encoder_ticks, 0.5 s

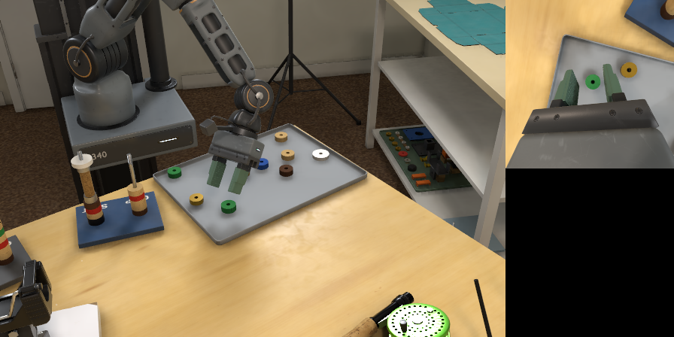R joints -38 36 109 -55 52 -47, 478 172 72, 39 -52 -76, -80 -60 0, 42. Torso joints 412. Base. Camera 1396 -92 729, -79 28 -55, 36 93 -4
1615,2459,3283,1418,2644,1513,42,412,0,0,2048

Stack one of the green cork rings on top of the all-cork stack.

1615,2492,3278,1398,2625,1543,42,412,0,0,2048
